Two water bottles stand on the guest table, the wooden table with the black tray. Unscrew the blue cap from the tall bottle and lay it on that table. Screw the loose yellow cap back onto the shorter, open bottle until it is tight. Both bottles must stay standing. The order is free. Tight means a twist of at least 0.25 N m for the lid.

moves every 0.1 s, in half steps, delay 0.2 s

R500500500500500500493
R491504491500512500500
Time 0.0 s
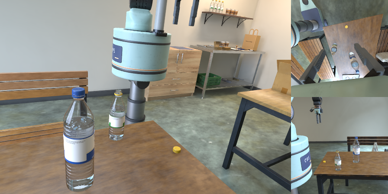C520 R532498438500600500548500412080e498381505

R476512477500530500486
R455522456500548500500
R433532435500558500487
R417540418500566500500
R400548404500570500493
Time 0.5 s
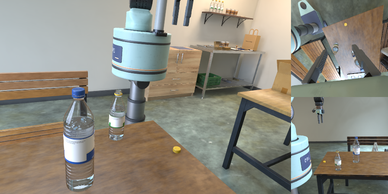C520 R528500434500600500533500406062e498382503

R391552397500574500500
R388554392500576500493
R386556392498578500500
R386556392498578500500
R386556392498578500500
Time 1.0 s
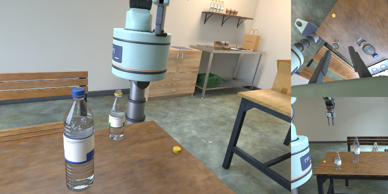C520 R508510414500600501484501401045e495392490

R386554390500578500500
R386554390500578502500
R386554390500576502500
R389556394498574502500
R391556395498570500500
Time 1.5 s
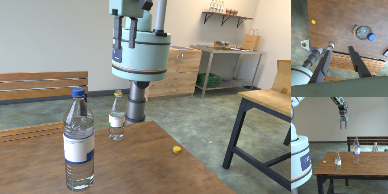C520 R484521392500600501434501424045e490409474

R403558406498566500500
R419558421498562500500
R445556446498548500500
R471550468498530500500
R488536488
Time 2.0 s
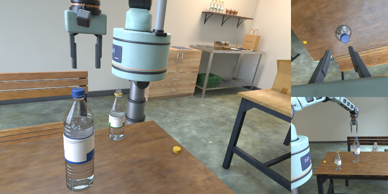C520 R464533373500600501407500463045e482437460

hold
hold
hold
hold
hold
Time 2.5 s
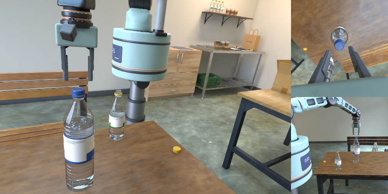C520 R461539370500600500404500472045e479448458

R500516498
R502530498
R502542498
R502540498
R500534500
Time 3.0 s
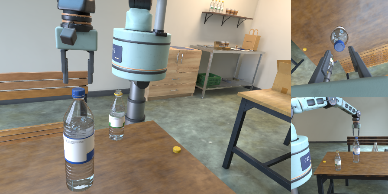C520 R461541370500600500404500472045e479450458

R500524500
R500516500
hold
hold
hold
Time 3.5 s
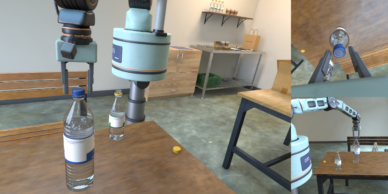C520 R461547370500600500404500472045e479455457

R503498504500500500460
R502498502500500500460
R500500500500500500460
R500500498500500500460
R502500500500500500490
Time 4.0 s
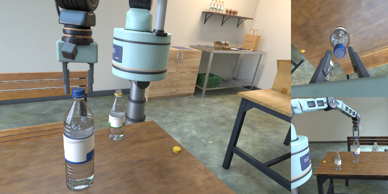C520 R462548370500600500404500472034e479455457

R500498500498500500490
R500508500500500500490
R501522504
R501536504502500500500
R501546506
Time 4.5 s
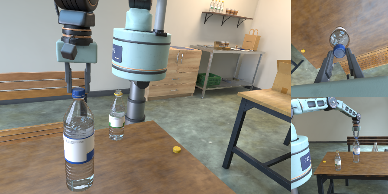C520 R462548370500600500404500472030e479455457

R501550506
R501552506
hold
hold
R501558506504496499500
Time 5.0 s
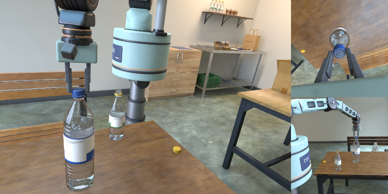C520 R461548370500600500404500472030e478457457

R501564508504494499500
R501566508504486499500
R501568508504476499500
R501568508504460499500
R501568508504446499500
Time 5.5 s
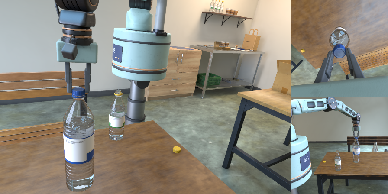C520 R461548370500600500405500470030e478457457

R501568508506430499500
R503568508506416499500
R503568508504400497500
R503566508504386497500
R503564508504374497500
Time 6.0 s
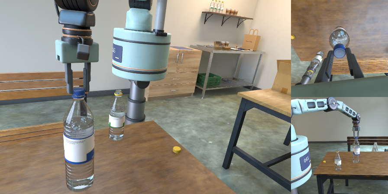C520 R461548370500600500424500435030e477458457

R503562508504366499500
R503560508504360499500
R503556508504358499500
R503554508504358497500
R503550508504358497500
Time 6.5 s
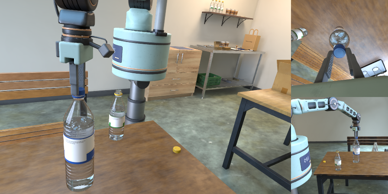C520 R461547370500600500502500400030e475457457

R503546508504358499500
R501540506502358500500
R501536506502358500500
R501532506502358500500
R501526506502358500500
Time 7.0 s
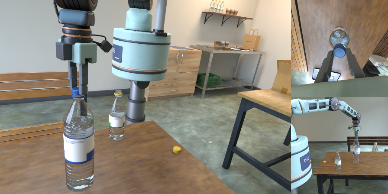C520 R461547370500600500584500445030e472456458

R501522504502358500500
R501522504502358500500
R501520504500358500500
R499520504500358500500
R499520504500358500500e478514501
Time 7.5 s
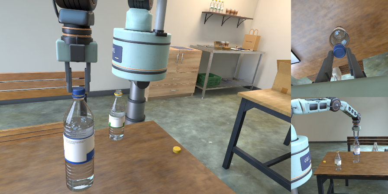C520 R462547370500600500592500538030e469456458

R499520504500358500500e478516501
R499520504500358500500e476516504
R499520504500358500500
R498522502500358500500
R498522502500360500500
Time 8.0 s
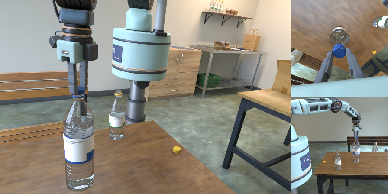C520 R462547370500600500520500598030e465457459

R498522502500362500500
R500522502500372500500
R500520502500384500500
R498512500500400500500
R498504500500416500500
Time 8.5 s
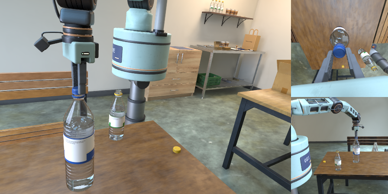C520 R462547370500600500433500574030e463459459

R498496500500442500500
R500488500
R500476500
R502470500
R502476500
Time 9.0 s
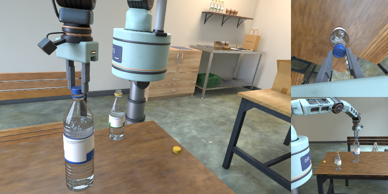C520 R461546370500600500407500537030e461458460

hold
hold
hold
hold
R514496510500504500500
